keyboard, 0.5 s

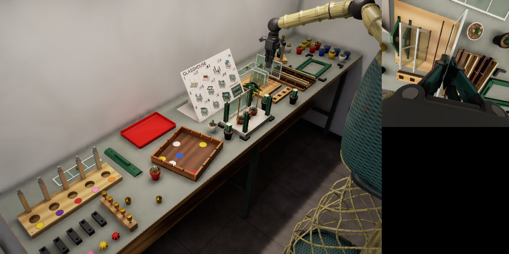R 500 975 1928, -1 100 0, 70 1 72, 2. Base. Camera 1134, 0 62 79, 100 0 0

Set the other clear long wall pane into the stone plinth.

> a9 r91 s31 q8 x2
